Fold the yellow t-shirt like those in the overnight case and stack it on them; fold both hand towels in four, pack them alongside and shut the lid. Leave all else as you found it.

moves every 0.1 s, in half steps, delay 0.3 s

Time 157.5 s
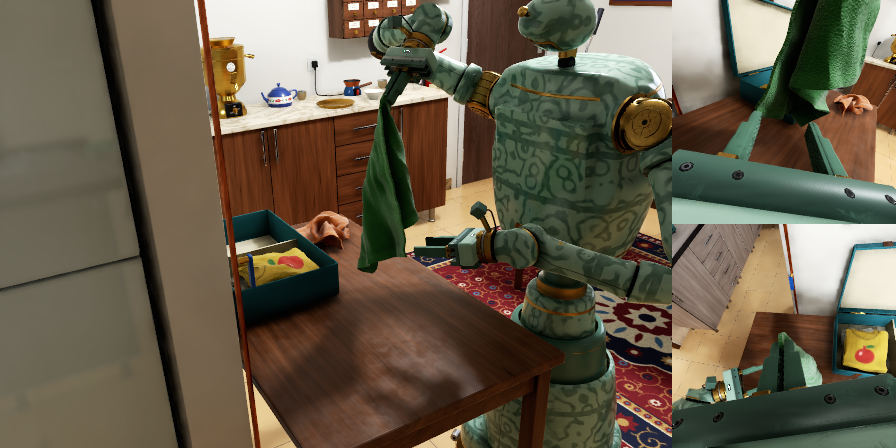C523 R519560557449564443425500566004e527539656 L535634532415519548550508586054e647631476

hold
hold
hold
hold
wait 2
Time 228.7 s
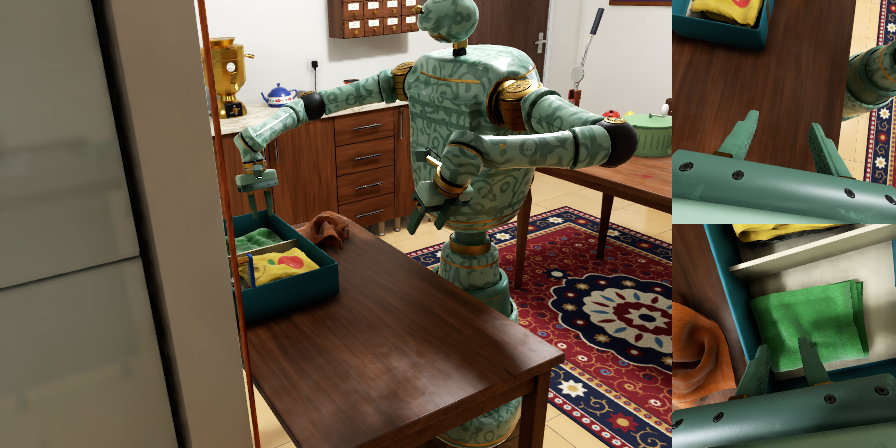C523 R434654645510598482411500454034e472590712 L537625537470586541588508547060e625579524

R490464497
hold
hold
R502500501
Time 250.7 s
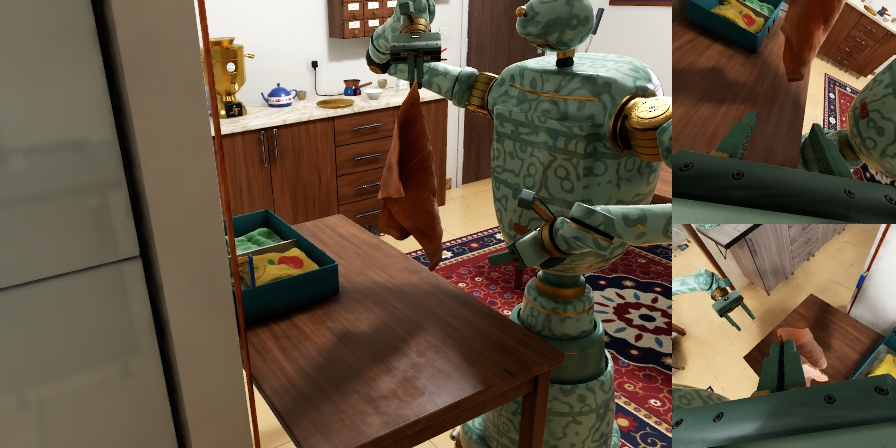C523 R535554564491564424401500512004e526551669 L570623499461553575581482555063e663586454

hold
hold
hold
hold
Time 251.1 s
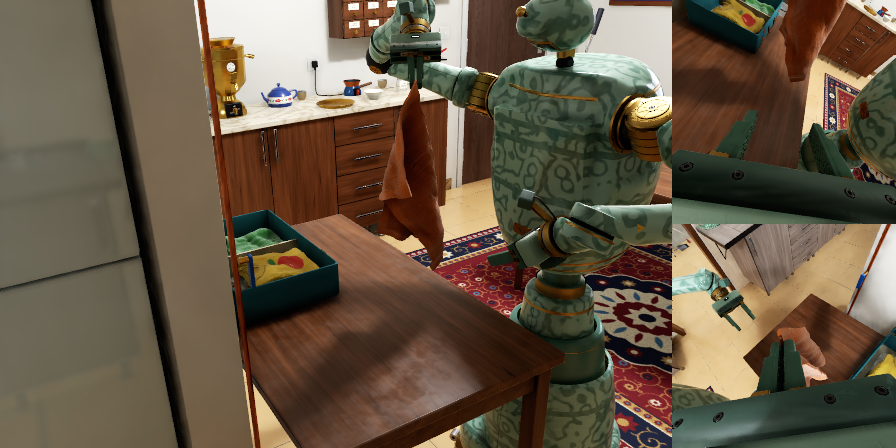C523 R535554564491564424401500512004e526551669 L570623499461553575581482555063e663586454

hold
hold
hold
hold
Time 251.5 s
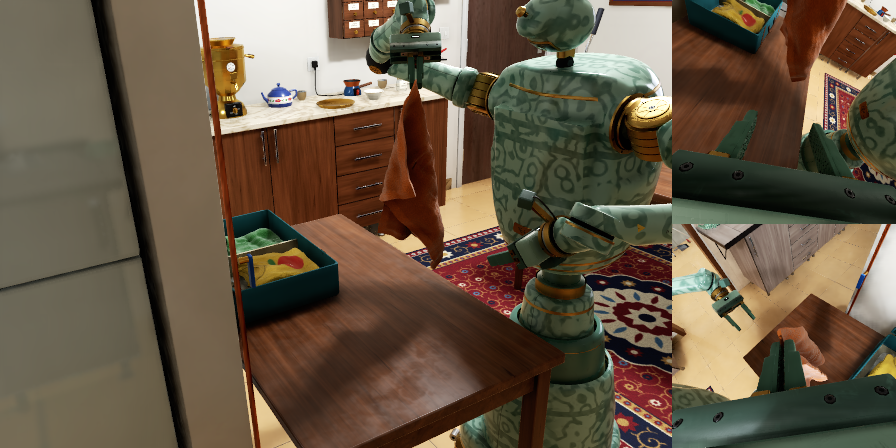C523 R535554564491564424401500512004e526551669 L570623499461553575581482555063e663586454

hold
hold
hold
hold
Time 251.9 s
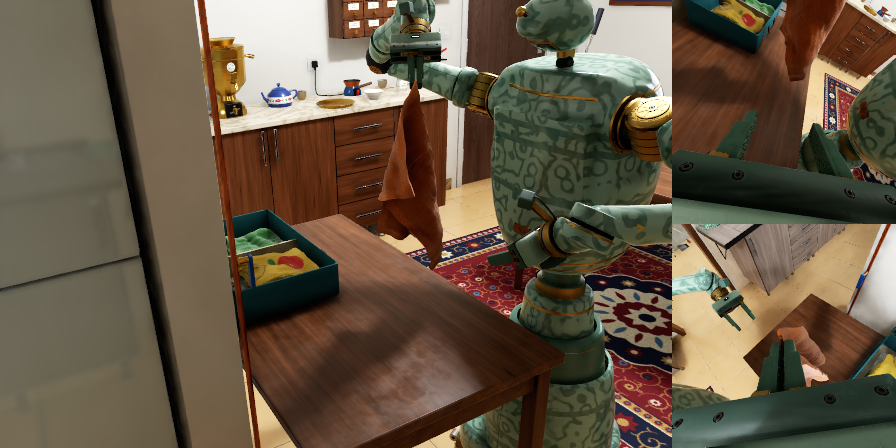C523 R535554564491564424401500512004e526551669 L570623499461553575581482555063e663586454

hold
hold
hold
hold
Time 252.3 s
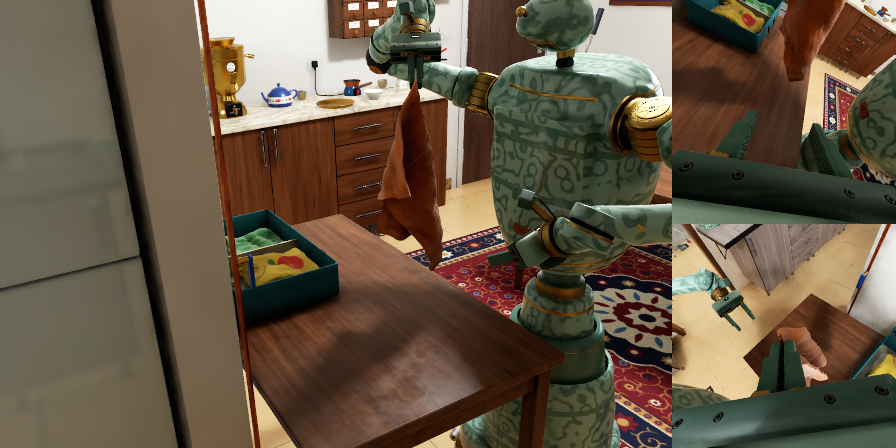C523 R535554564491564424401500512004e526551669 L570623499461553575581482555063e663586454

hold
hold
hold
hold
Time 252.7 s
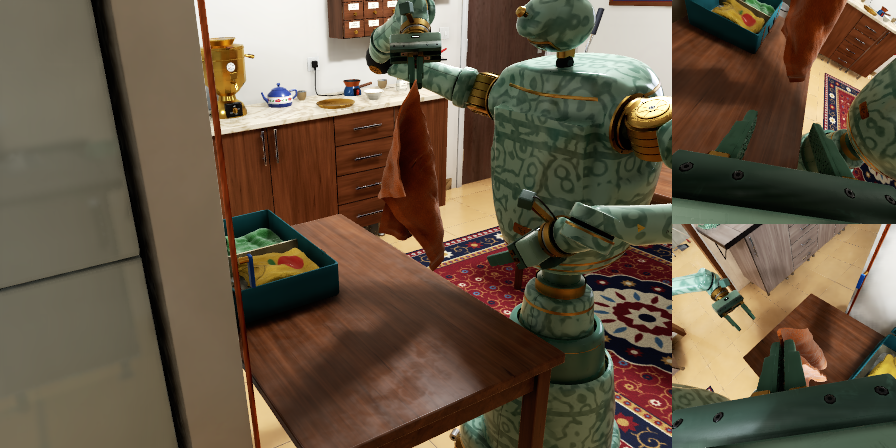C523 R535554564491564424401500512004e526551669 L570623499461553575581482555063e663586454

L496494505500500503500
L491486511498500506500
L485478519497500510500
L481472524497502513500
L477464530496502518500
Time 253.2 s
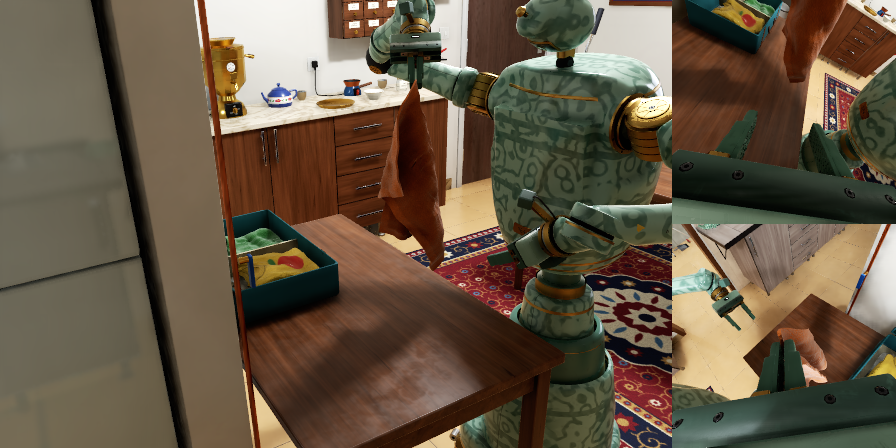C523 R535554564491564424401500512004e526551669 L569622499460553575582483555063e663586454

L471460533494502521500
L469458537496502522500
L472456536497500520500
L472456536496500522500
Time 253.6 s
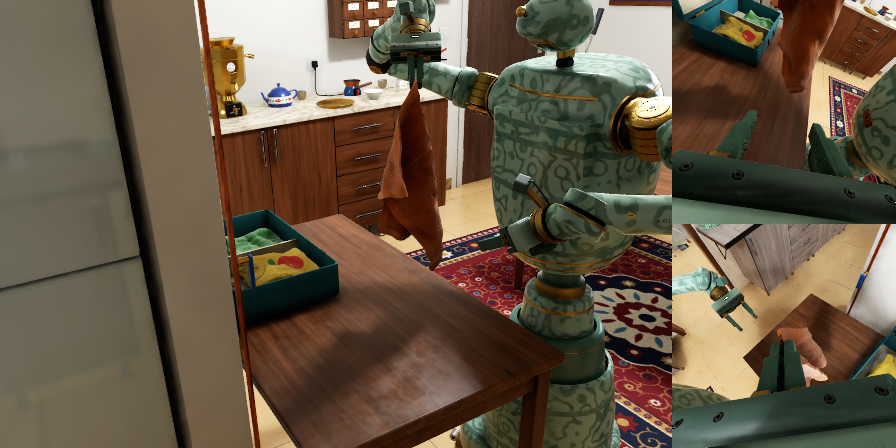C523 R535554564491564424401500512004e526551669 L564615505455550574584494555063e660586454

L470458535496502522500
L475462531496502518500
L480470525496500515500
L484476520497500513500
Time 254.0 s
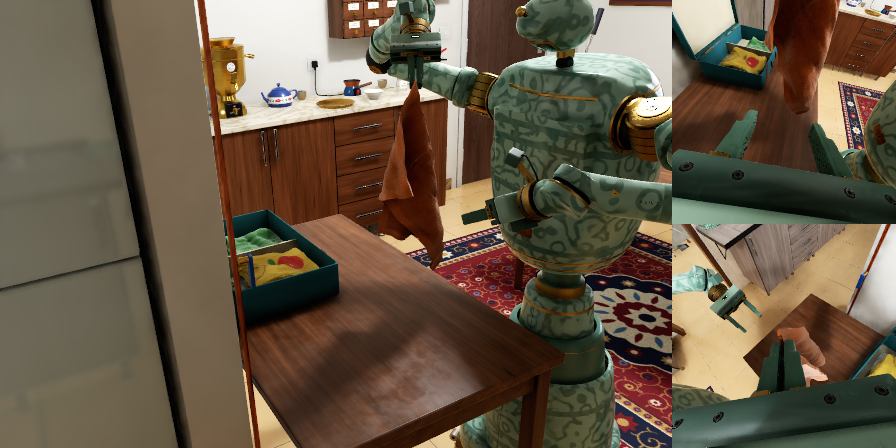C523 R535554564491564424401500512004e526551669 L558606513448545573584510554063e654587453

L489482514498500509500
hold
L499496502502500501500
hold
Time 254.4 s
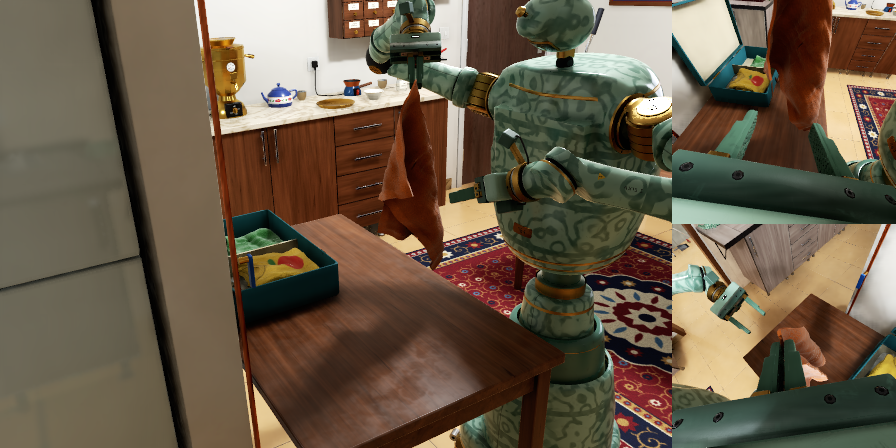C523 R535554564491564424401500512004e526551669 L553600518444541572583520553063e651588453

hold
hold
hold
hold
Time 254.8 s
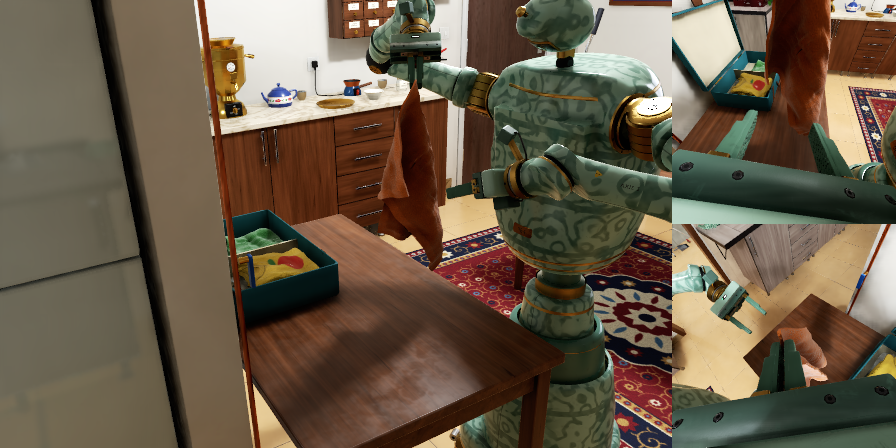C523 R535554564491564424401500512004e526551669 L553599518444540572582520553063e650588453

hold
hold
L502500501
hold
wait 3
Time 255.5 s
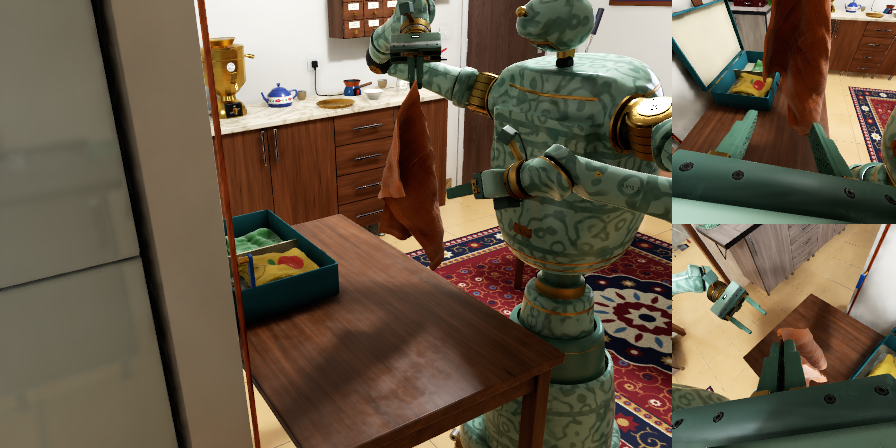C523 R535554564491564424401500512004e526551669 L553599519444540572582520553063e650588453

hold
hold
hold
hold
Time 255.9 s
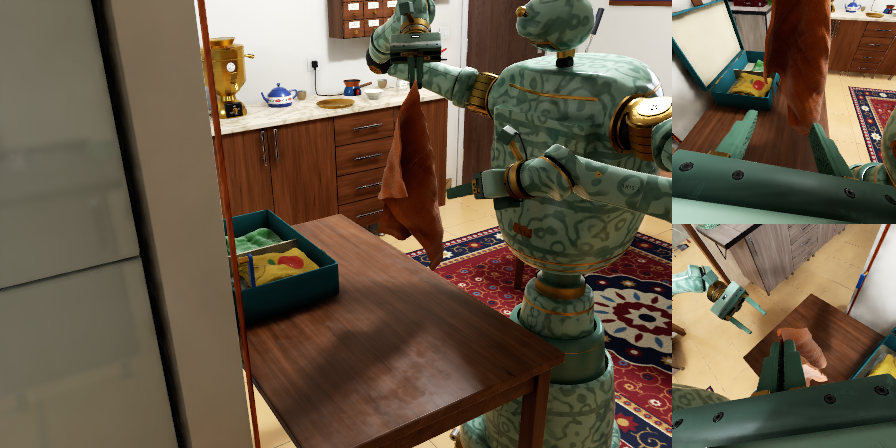C523 R535554564491564424401500512004e526551669 L553599519444540572582520553063e650588453

hold
hold
hold
hold
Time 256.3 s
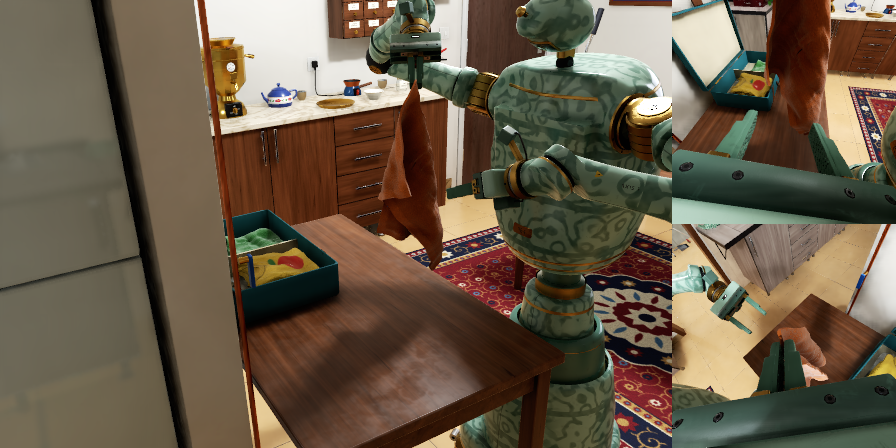C523 R535554564491564424401500512004e526551669 L553599519444540572582520553063e650588453

hold
L496500505499500502500
L489502511
L480504515499498504500
L474504520499498507500e474502500
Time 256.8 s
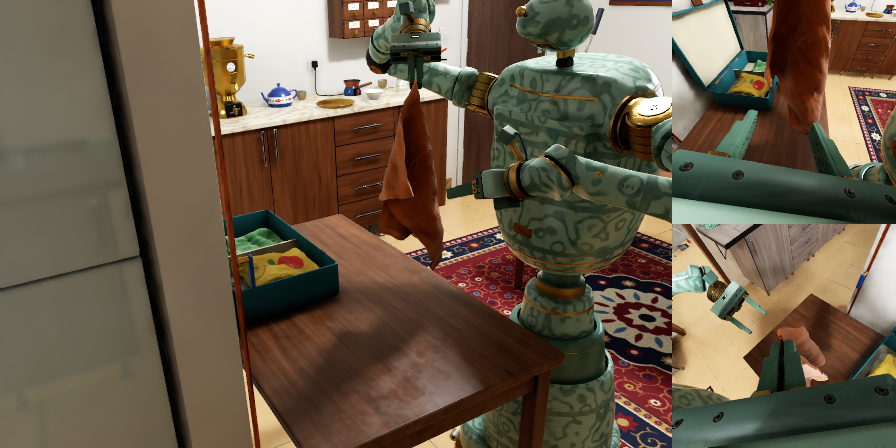C523 R535554564491564424401500512004e526551669 L553599519444540572582521553063e650588453

L469506527498498509500e465502503
L463506532497496510500e461510505
L460508535497496510500
L461508533497496510500
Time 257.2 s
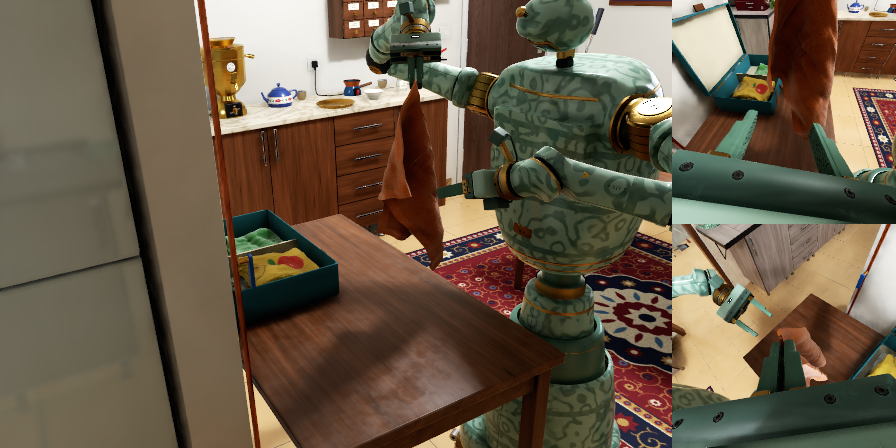C523 R535554564491564424401500512004e526551669 L547601523441538571581525553063e644589454

L468506528497496508500
L474506523498498506500
L481504518498498506500
L486504512499498504500
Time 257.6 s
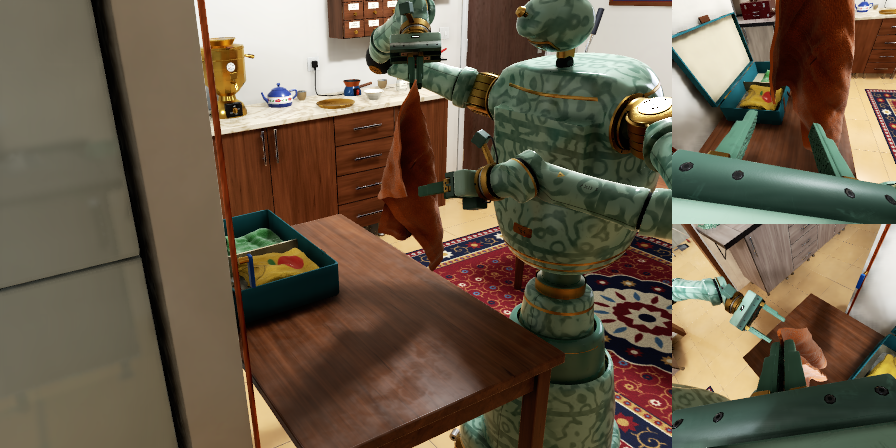C523 R535554564491564424401500512004e526551669 L538603530437536569577532555063e635592455

L493500505
L499500502
hold
hold
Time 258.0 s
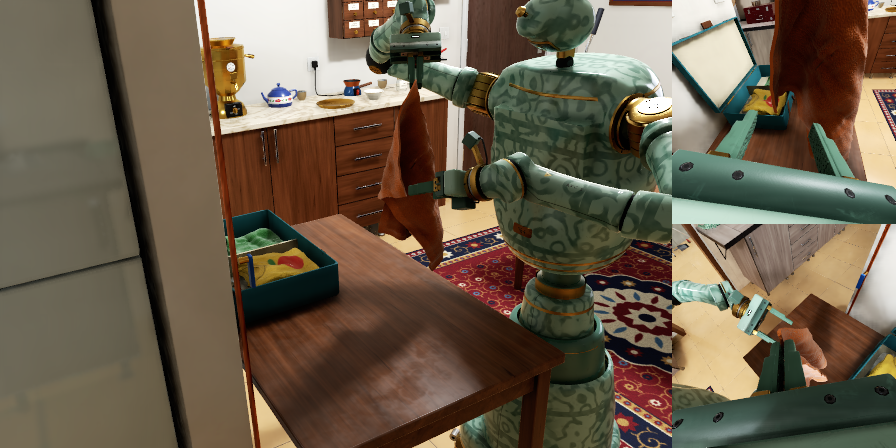C523 R535554564491564424401500512004e526551669 L535603533435534568576534555063e631593457

hold
hold
hold
hold
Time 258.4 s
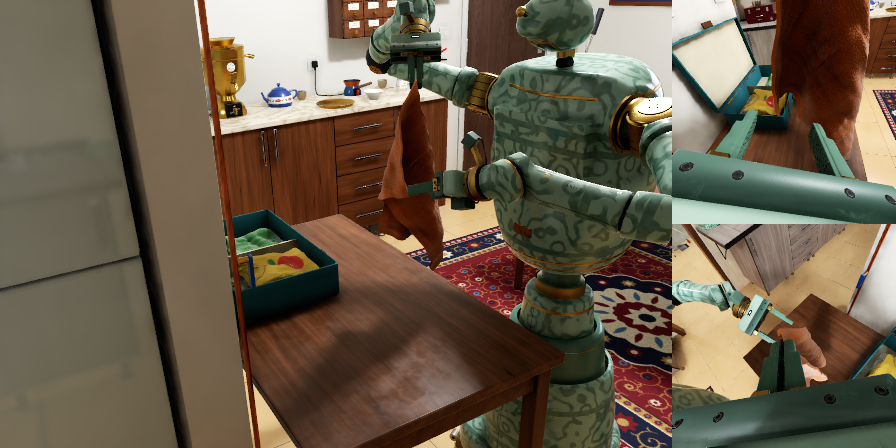C523 R535554564491564424401500512004e526551669 L535603533435534568576535555063e631593457

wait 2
L500500503
L491502511
L481506521500500500497
L476508524
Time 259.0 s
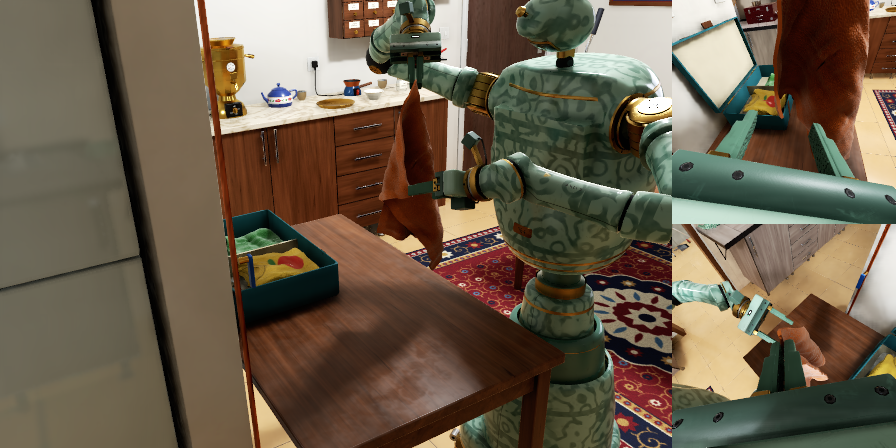C523 R535554564491564424401500512004e526551669 L535603533435534568576535555063e631593457

L476508524
L479506524
L479506524
L477506526
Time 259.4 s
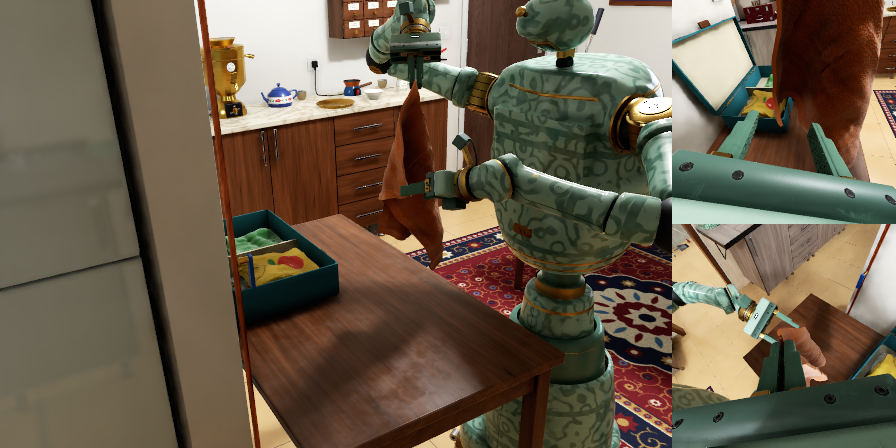C523 R535554564491564424401500512004e526551669 L530605538435534568576534555060e624595459

L479506524500500500497
L487504513
hold
hold
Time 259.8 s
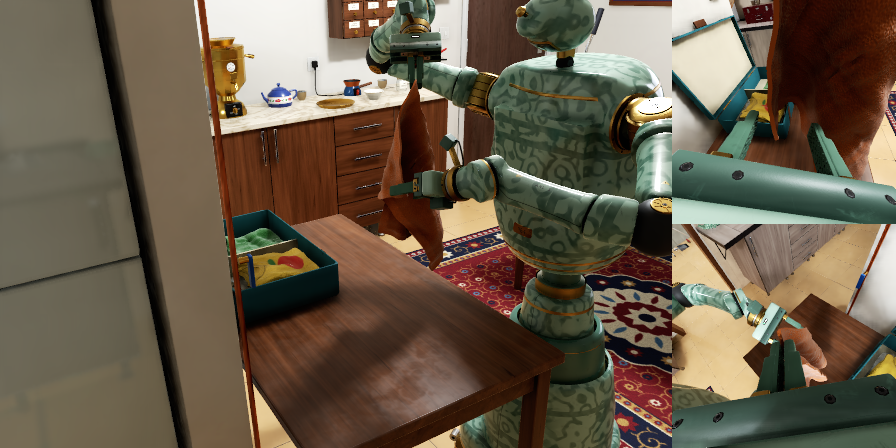C523 R535554564491564424401500512004e526551669 L525607544435534568576534555057e617597462

L503498500500500500460
L502498501500500500460
L500498500500500500473
hold
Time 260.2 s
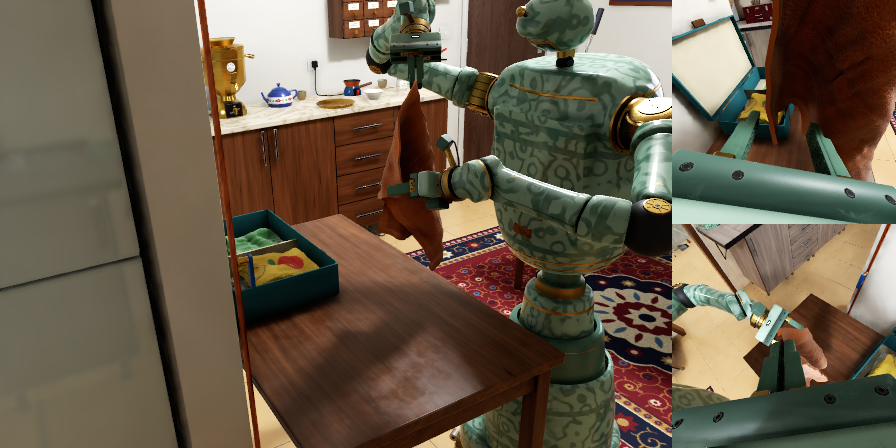C523 R535554564491564424401500512004e526551669 L525607544435534568576534555027e617597463

hold
hold
hold
L502500501
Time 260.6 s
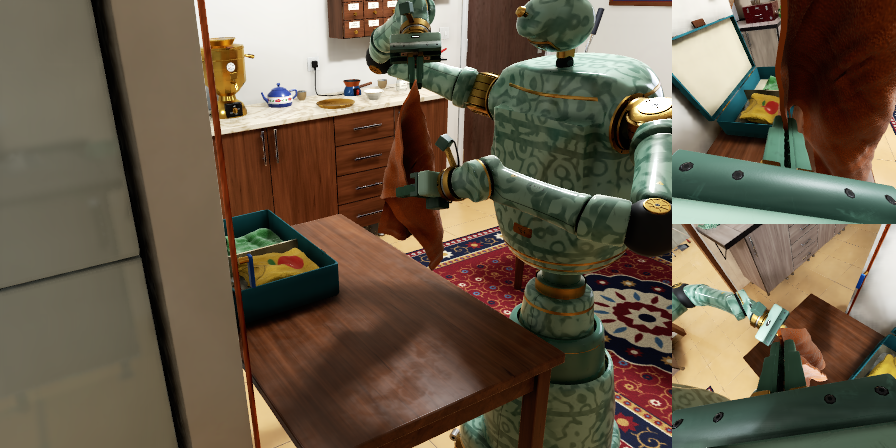C523 R535554564491564424401500512004e526551669 L525607544435534568576534555003e617597463

hold
hold
hold
hold
hold
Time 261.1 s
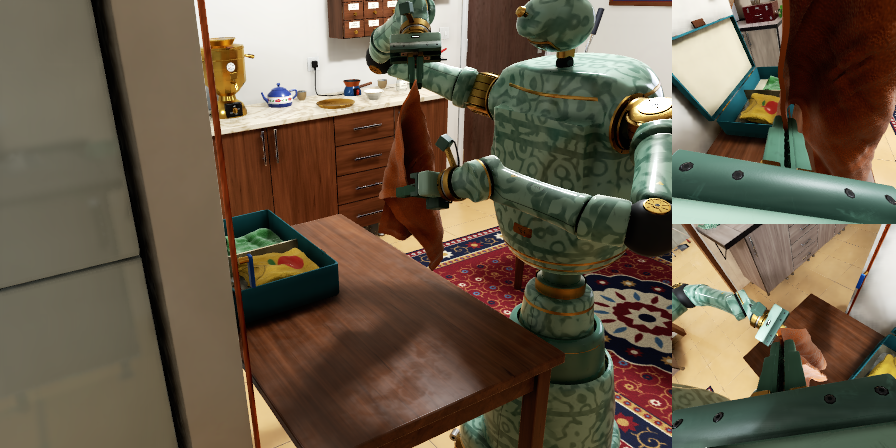C523 R535554564491564424401500512004e526551669 L525607544435534568576534555003e617597463

hold
L503498500
R497500500500498503500 L503494492497498500500
R491502498502496504500 L504490485494498498500
R488506496502494507500 L506486477491496495500
R484508495504492508500 L506482469488496496500
R478510493504490511500 L508478461487496495500
R473512492503490512500 L510474455482494494500
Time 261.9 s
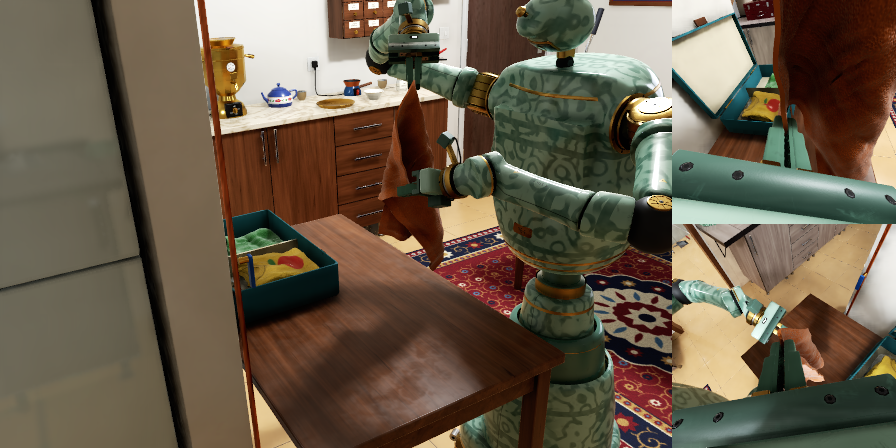C523 R533555563491565425401497510004e525551668 L525605541434538565576535555003e618594461

R471512492505490514500 L511470450481494492500
R472510493505490514500 L511470450481494492500
R472510493505490514500 L511472450481494492500
R471512492505488514500 L511470447481494492500
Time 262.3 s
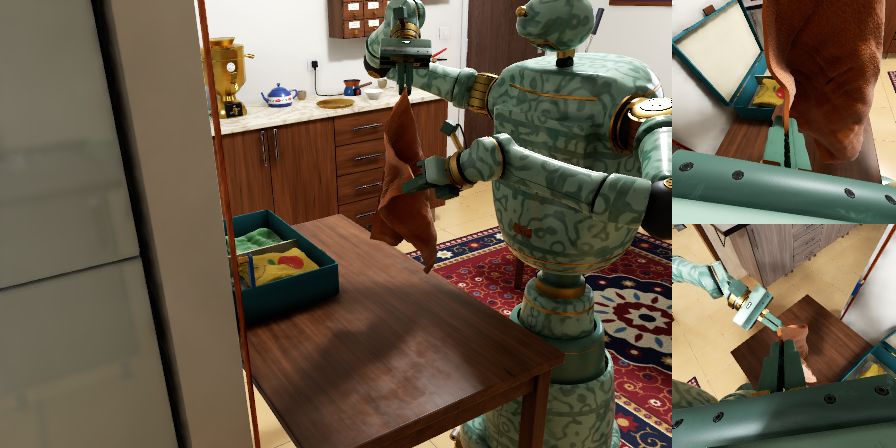C523 R528558562491567426401489502004e524554666 L527600531434549557575539554003e621585458

R471512492506488512500 L509470449483494492500
R473512492506490512500 L510470452482494494500
R473514492505490514500 L510472455481494492500
R473516492505488514500 L507474455481494492500
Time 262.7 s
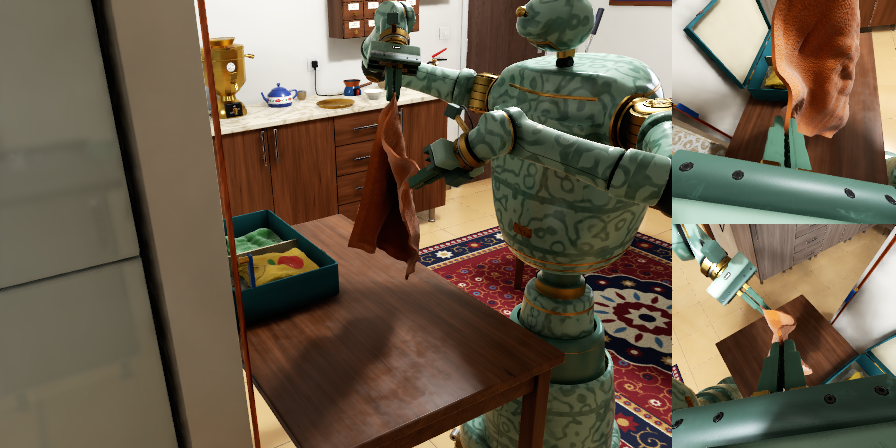C523 R521560560490569428402480493004e522556663 L530593520435560547575541552003e625576456

R472518491505488514500 L502478461481494492500
R473520489505490514500 L498484470481494492500
R474522487505490514500 L494488475481494492500
R474526487505488514500 L492488478481494492500
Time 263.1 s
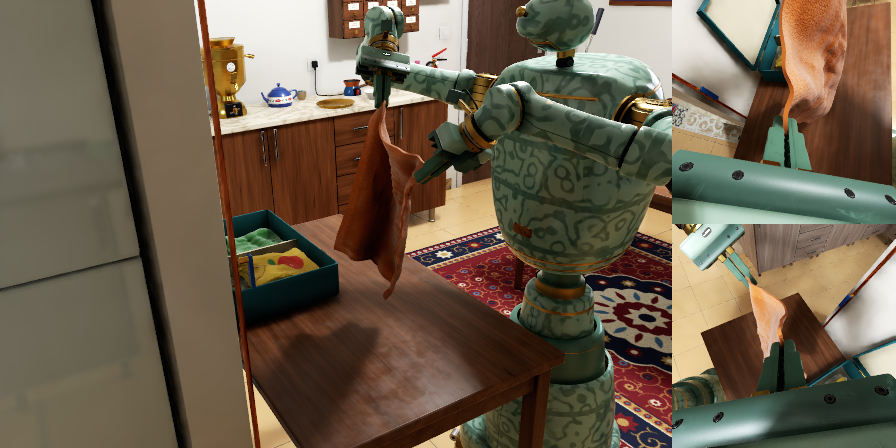C523 R515564558490571430406471484004e521558660 L531588510436569535575544549003e626569456

R474526487505488514500 L493488479481494492500
R474526487505490514500 L493488479482494494500
R474524487505490514500 L494488478482494494500
R474524487505488514500 L494488478481494492500
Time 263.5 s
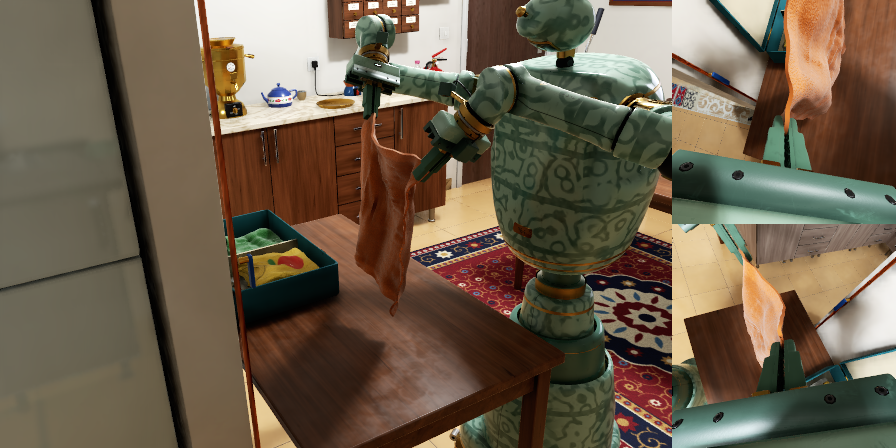C523 R509570555489572432411462475004e519562657 L529585505440577522576546546003e622563458

R474524487505490514500 L493486479481494492500
R474526487505490514500 L493486479481494492500
R479522488506490512500 L495488481484494495500
R482518491504492511500 L497490485485496496500
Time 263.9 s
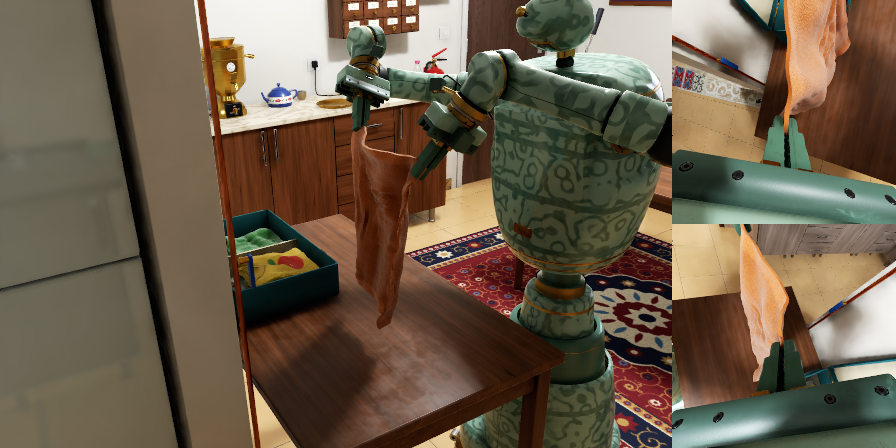C523 R503575552487574434417455467004e518565654 L528583500444582508576548543003e618558461

R487512495502494507500 L497492488490496497500
R492508497502496504500 L498494493491498498500
hold
R500500500500500503500
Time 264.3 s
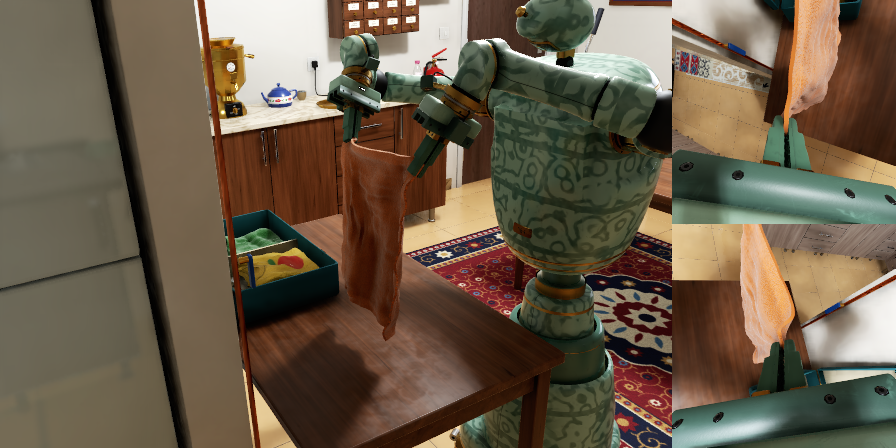C523 R498580550486575435423451460004e517568651 L527581496447585497577550541003e616554463

hold
hold
hold
hold
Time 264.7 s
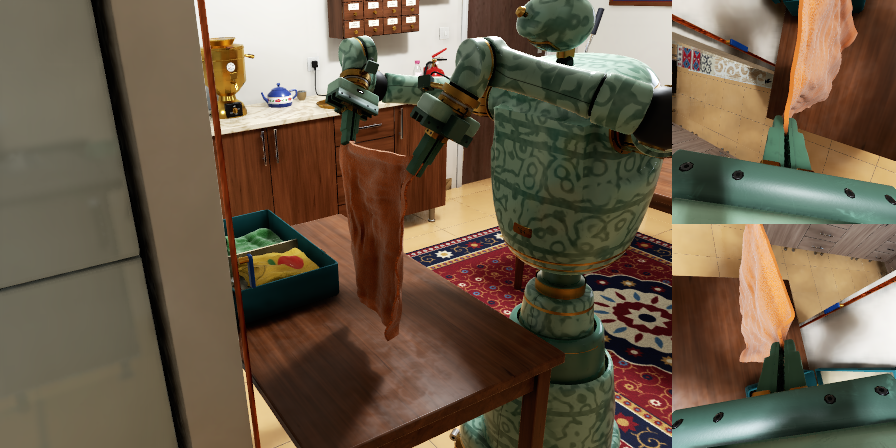C523 R498580550485575436423450460004e517568651 L526580496447585495577550540003e615553463

hold
R500498503
hold
R502498501
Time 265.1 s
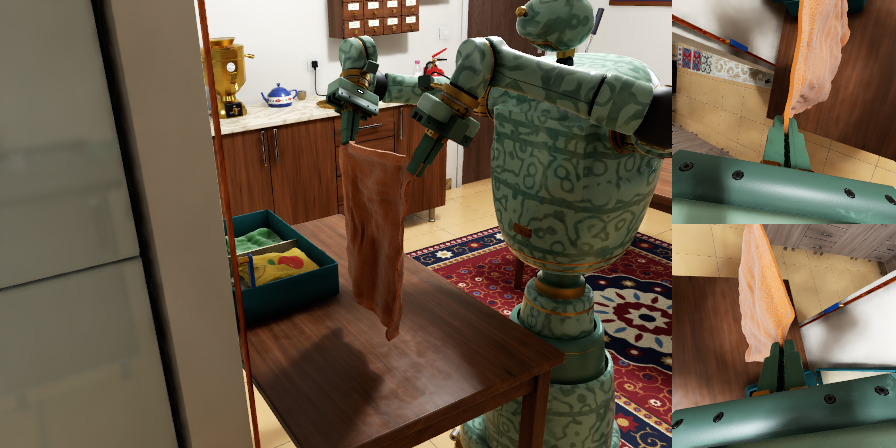C523 R498580550485575436423450460004e517568651 L526580496447585496577550540003e615553463

hold
hold
hold
hold
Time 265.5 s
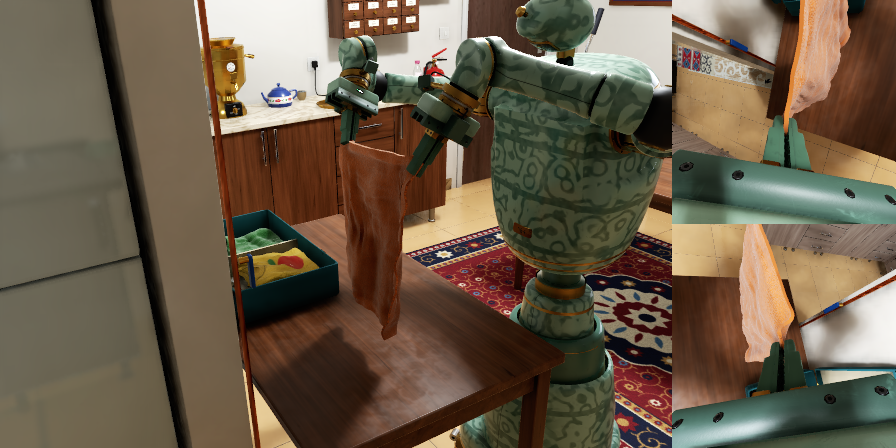C523 R498580550485575436423450460004e517568651 L526580496447585496577550540003e615553463

hold
hold
hold
hold
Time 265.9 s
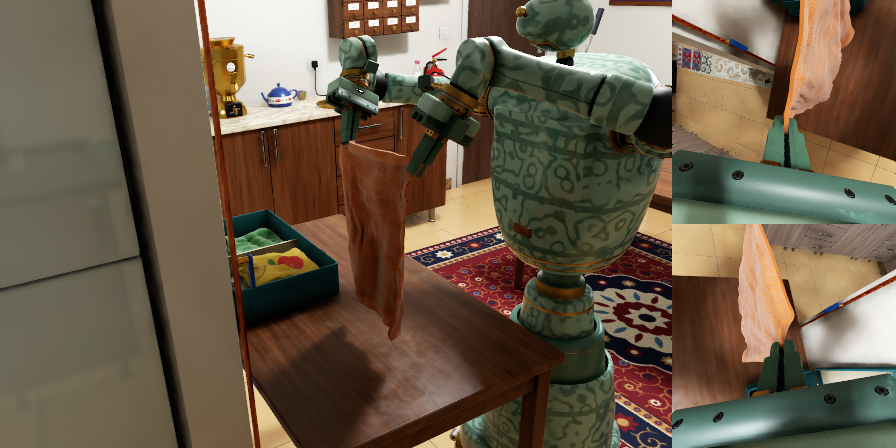C523 R498580550485575436423450460004e517568651 L526580496447585496577550540003e615553463

hold
hold
hold
R492502497 L495502496
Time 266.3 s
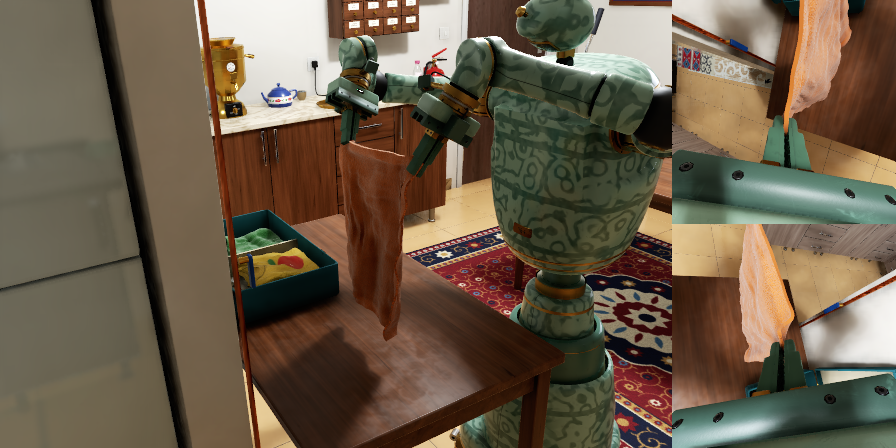C523 R498580550485575436423450460004e517568651 L526580496447585496577550540003e615553463

R485506493502500501500 L486506492
R477510487 L477510487e488502506
R470514484503500502500 L470514484
R460518479505502504500 L460516479
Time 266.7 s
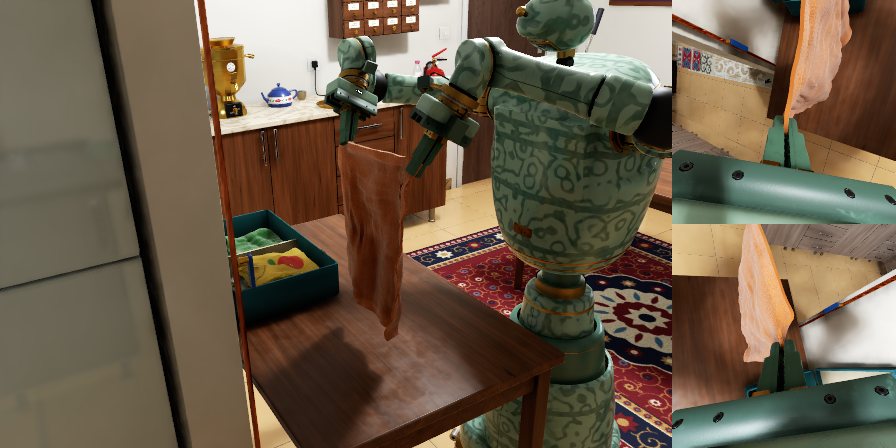C523 R496581549485575436423450460004e517568650 L525581495447585496577550540003e615554464

R453520476 L454520474
R451522475503504502500 L451524475
R453524476505504504500 L454524474
R471530485 L471530485500500500500
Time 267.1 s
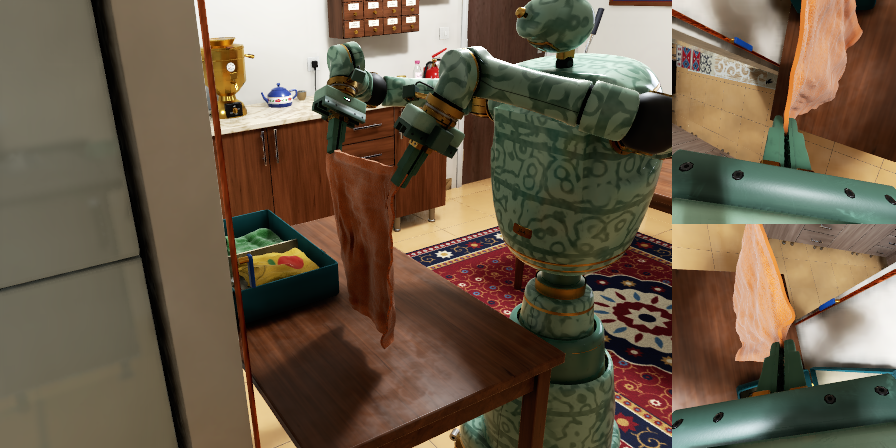C523 R487585545483577438423450459004e516570643 L516585490447585496577550540003e610556466

R491538495503500500500e501514498 L489538494501500498500
R509546507502500497500e500516510 L509544505502500497500
R525548514502500497500e500520523 L526546513502500497500
R535544520504500495500 L536546518502500497500
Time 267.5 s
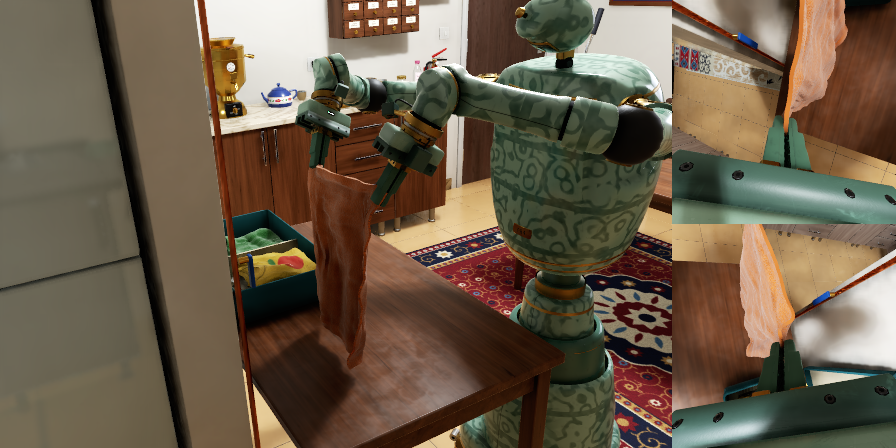C523 R480592541482578441423451459004e515572638 L509592487448585496577549541003e605561468

R543538523504500495500 L543538523502500494500
R547536524504498495500 L546534526502502494500
R547534527504498495500 L547534524502502494500
R547534527503500492500 L549536525503500492500
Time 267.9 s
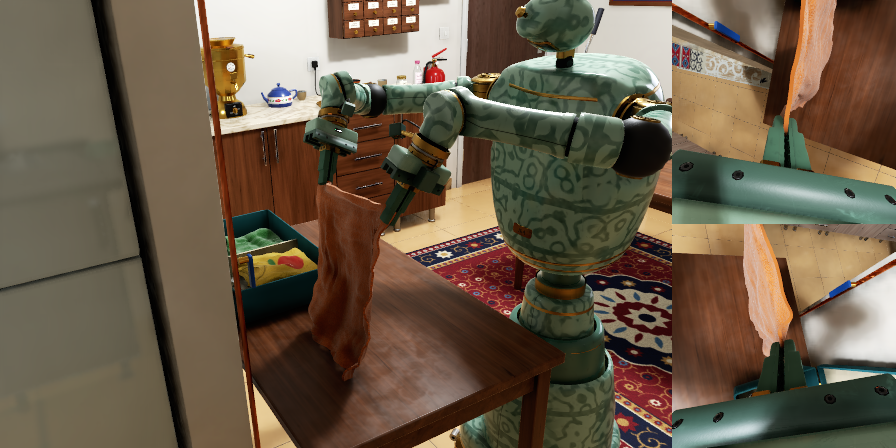C523 R487602545484580442421454459004e515576644 L516602490451587497578546542003e609565464

R547534527503500492500 L549534525503500492500
R546534526504498495500 L547532524502500494500
R546534526504498495500 L547534524504502495500
R547534524505498494500 L547534524505502494500
